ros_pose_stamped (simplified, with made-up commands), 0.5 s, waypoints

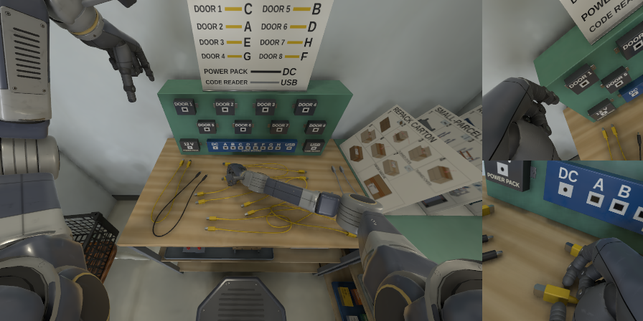R 575 69 4, 10 50 -86, 97 14 19, 11, tips 18 28 107, 18 65 108, 6 43 66, -10 41 57, -22 40 52. L 526 255 470, 0 0 -100, -100 0 0, 72, tips 15 12 123, 15 -106 124, 6 -44 74, -10 -41 67, -21 -39 60. Base. Head 0 48. Camera 113 1 646, 67 0 -74, 1 -100 0
right_pose: {position: {x: 0.5751, y: 0.0685, z: 0.0035}, orientation: {x: -0.613, y: -0.746, z: -0.230, w: 0.124}}
right_gripper: {position: 0.0109}
right_thumb: {thumb_x: 0.0180, thumb_y: 0.0281, thumb_z: 0.1066}
right_index: {index_x: 0.0176, index_y: 0.0646, index_z: 0.1078}
right_middle: {middle_x: 0.0063, middle_y: 0.0432, middle_z: 0.0659}
right_ring: {ring_x: -0.0096, ring_y: 0.0409, ring_z: 0.0572}
right_little: {little_x: -0.0217, little_y: 0.0402, little_z: 0.0517}
left_pose: {position: {x: 0.5258, y: 0.2549, z: 0.4696}, orientation: {x: 0.707, y: -0.707, z: -0.001, w: 0.001}}
left_gripper: {position: 0.0720}
left_thumb: {thumb_x: 0.0151, thumb_y: 0.0123, thumb_z: 0.1230}
left_index: {index_x: 0.0155, index_y: -0.1055, index_z: 0.1238}
left_middle: {middle_x: 0.0061, middle_y: -0.0438, middle_z: 0.0741}
left_ring: {ring_x: -0.0096, ring_y: -0.0405, ring_z: 0.0666}
left_little: {little_x: -0.0215, little_y: -0.0388, little_z: 0.0598}
base: {forward: 0.0000, left: 0.0000, turn_left: 0.000}
head: {pan: 0.006, tilt: 0.834}

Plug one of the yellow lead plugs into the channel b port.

right_pose: {position: {x: 0.5749, y: 0.0682, z: 0.0111}, orientation: {x: -0.612, y: -0.746, z: -0.231, w: 0.123}}
right_gripper: {position: 0.0162}
right_thumb: {thumb_x: 0.0170, thumb_y: 0.0241, thumb_z: 0.1069}
right_index: {index_x: 0.0174, index_y: 0.0669, index_z: 0.1077}
right_middle: {middle_x: 0.0063, middle_y: 0.0433, middle_z: 0.0733}
right_ring: {ring_x: -0.0100, ring_y: 0.0402, ring_z: 0.0652}
right_little: {little_x: -0.0214, little_y: 0.0394, little_z: 0.0590}
left_pose: {position: {x: 0.5259, y: 0.2548, z: 0.4695}, orientation: {x: 0.707, y: -0.707, z: -0.001, w: 0.001}}
left_thumb: {thumb_x: 0.0151, thumb_y: 0.0120, thumb_z: 0.1231}
left_index: {index_x: 0.0157, index_y: -0.1057, index_z: 0.1242}
left_middle: {middle_x: 0.0061, middle_y: -0.0438, middle_z: 0.0740}
left_ring: {ring_x: -0.0097, ring_y: -0.0406, ring_z: 0.0665}
left_little: {little_x: -0.0206, little_y: -0.0386, little_z: 0.0592}
base: {forward: 0.0001, left: 0.0001, turn_left: 0.000}
